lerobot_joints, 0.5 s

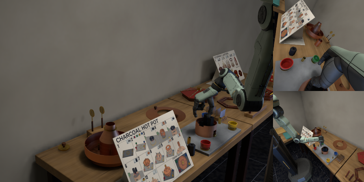R joints 27 13 85 37 -97 -85, 541 -97 165, 0 -1 -100, 45 89 -1, 32, tips 20 21 149, 19 92 150, 8 52 89, -13 48 79. Torso joints 794. Base. Camera -686 999 872, 83 -45 -34, -47 -88 2
{"j1.pos": 26.9, "j2.pos": 13.3, "j3.pos": 85.4, "j4.pos": 37.0, "j5.pos": -96.8, "j6.pos": -85.2, "grip.pos": 28, "thumb_x.pos": 19.7, "thumb_y.pos": 20.6, "thumb_z.pos": 148.8, "index_x.pos": 19.3, "index_y.pos": 92.0, "index_z.pos": 149.6, "middle_x.pos": 8.0, "middle_y.pos": 52.0, "middle_z.pos": 89.4, "ring_x.pos": -13.5, "ring_y.pos": 48.3, "ring_z.pos": 79.3, "t1.pos": 793.8, "forward.pos": 0.0, "left.pos": 0.0, "turn_left.pos": 0.0}

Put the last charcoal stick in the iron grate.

{"j1.pos": 16.3, "j2.pos": 1.5, "j3.pos": 95.1, "j4.pos": 37.4, "j5.pos": -98.2, "j6.pos": -90.3, "grip.pos": 28, "thumb_x.pos": 19.6, "thumb_y.pos": 20.8, "thumb_z.pos": 148.8, "index_x.pos": 19.3, "index_y.pos": 92.0, "index_z.pos": 149.6, "middle_x.pos": 8.0, "middle_y.pos": 52.1, "middle_z.pos": 89.6, "ring_x.pos": -13.5, "ring_y.pos": 48.2, "ring_z.pos": 79.5, "t1.pos": 793.9, "forward.pos": -0.2, "left.pos": 0.0, "turn_left.pos": 0.0}
